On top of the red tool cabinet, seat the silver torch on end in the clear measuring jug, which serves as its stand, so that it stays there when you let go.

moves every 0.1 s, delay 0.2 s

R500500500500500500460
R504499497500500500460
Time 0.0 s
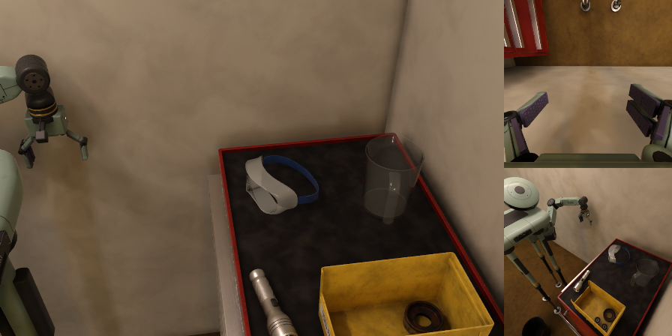C539 R379712518500600500401500486120e300667476

R510498492500499500460
R522496483500494501460
R534493473499487502460
R544490466498477503460e531484519
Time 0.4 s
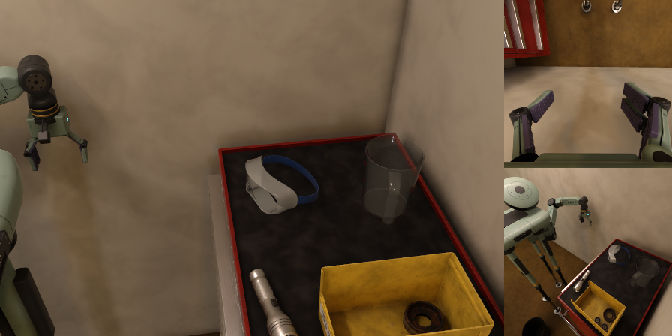C539 R383711515500600500402500482098e302665477

R548489462498466505467e539490527
R549489461497459506500e545493529
R548488462497456506500e547492525
R548487462497455505500e550498525
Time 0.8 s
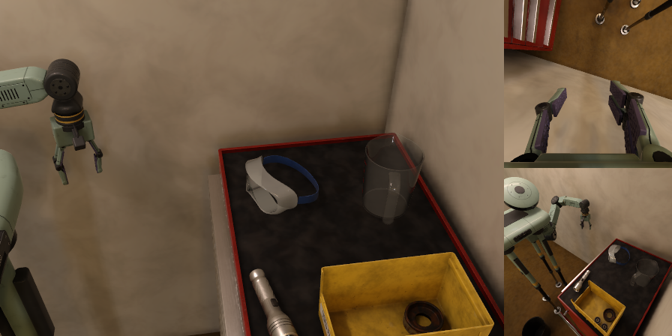C539 R402707500494600496418493443062e318659486

R549487462497454506500e551498522
R548488463497454506500e552502520
R548487463497454506500e551501515
R549487462497454506500e552505514
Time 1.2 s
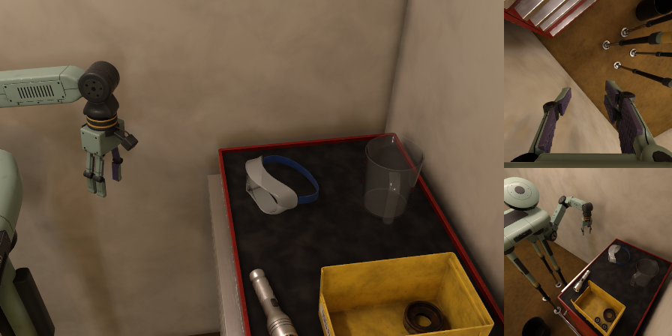C539 R422702485490599487469485406056e339657495

R548487462497454506500e550504509
R548488462497454506500e547501504
R548488463498454505500e547504503
R550488462498454506500e549504500
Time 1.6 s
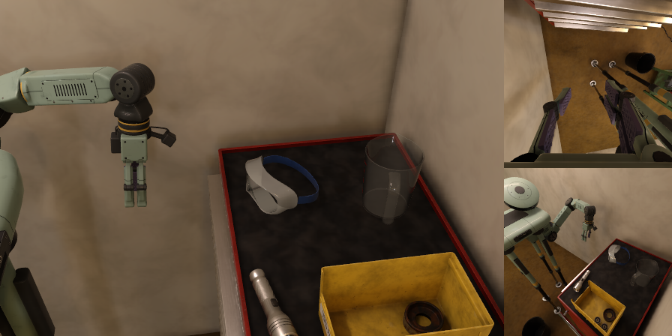C539 R442696469493597478533481408056e360658499

R549489462497454506500e548509499
R548490463497455505500e546507495
R549489463497455505500e545503491
R550490462497454505500e547504487
